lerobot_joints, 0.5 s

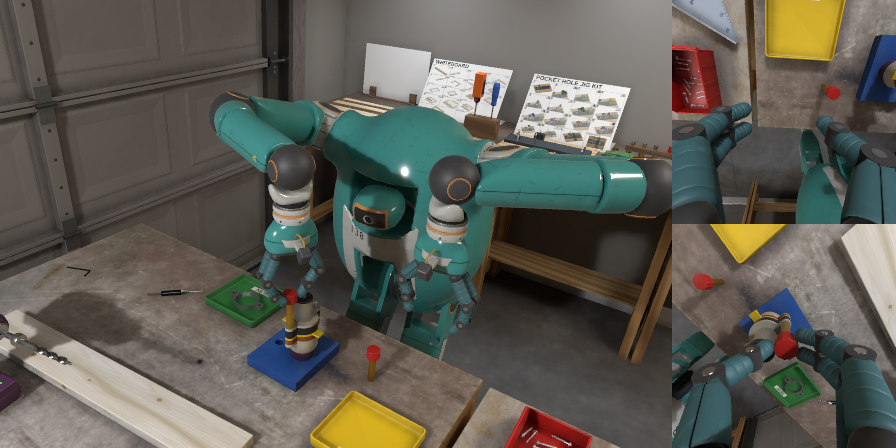R joints 116 30 -83 74 109 -88 99, 491 29 187, 0 0 -100, 85 -53 0, 21, tips 0 -19 143, 12 19 145, -12 20 146. L joints 105 82 -77 114 -71 90 -36, 412 261 202, 0 0 -100, -1 -100 0, 68, tips 0 44 145, 12 -42 146, -12 -42 146. Torso joints 472. Base. Camera 1101 511 721, -75 -48 -45, -56 83 4
{"right_j1.pos": 115.7, "right_j2.pos": 30.1, "right_j3.pos": -83.4, "right_j4.pos": 73.6, "right_j5.pos": 108.7, "right_j6.pos": -88.1, "right_j7.pos": 99.0, "right_grip.pos": 17, "right_thumb_x.pos": 0.0, "right_thumb_y.pos": -18.8, "right_thumb_z.pos": 143.4, "right_index_x.pos": 11.5, "right_index_y.pos": 19.4, "right_index_z.pos": 144.8, "right_middle_x.pos": -11.5, "right_middle_y.pos": 20.0, "right_middle_z.pos": 145.8, "left_j1.pos": 105.0, "left_j2.pos": 82.2, "left_j3.pos": -77.5, "left_j4.pos": 113.9, "left_j5.pos": -71.4, "left_j6.pos": 90.5, "left_j7.pos": -35.7, "left_grip.pos": 54, "left_thumb_x.pos": 0.0, "left_thumb_y.pos": 43.5, "left_thumb_z.pos": 145.3, "left_index_x.pos": 11.5, "left_index_y.pos": -41.8, "left_index_z.pos": 146.2, "left_middle_x.pos": -11.5, "left_middle_y.pos": -42.3, "left_middle_z.pos": 146.4, "t1.pos": 471.7, "forward.pos": 0.0, "left.pos": 0.0, "turn_left.pos": 0.0}

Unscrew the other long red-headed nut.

{"right_j1.pos": 118.8, "right_j2.pos": 29.9, "right_j3.pos": -89.0, "right_j4.pos": 72.8, "right_j5.pos": 113.1, "right_j6.pos": -84.5, "right_j7.pos": 160.3, "right_grip.pos": 15, "right_thumb_x.pos": 0.0, "right_thumb_y.pos": -18.5, "right_thumb_z.pos": 145.3, "right_index_x.pos": 11.5, "right_index_y.pos": 17.6, "right_index_z.pos": 147.0, "right_middle_x.pos": -11.5, "right_middle_y.pos": 17.0, "right_middle_z.pos": 146.8, "left_j1.pos": 104.7, "left_j2.pos": 81.9, "left_j3.pos": -77.7, "left_j4.pos": 113.7, "left_j5.pos": -71.6, "left_j6.pos": 90.3, "left_j7.pos": -35.8, "left_grip.pos": 55, "left_thumb_x.pos": 0.0, "left_thumb_y.pos": 43.2, "left_thumb_z.pos": 145.2, "left_index_x.pos": 11.5, "left_index_y.pos": -42.2, "left_index_z.pos": 146.2, "left_middle_x.pos": -11.5, "left_middle_y.pos": -42.1, "left_middle_z.pos": 146.2, "t1.pos": 472.6, "forward.pos": -0.1, "left.pos": -0.1, "turn_left.pos": 0.0}
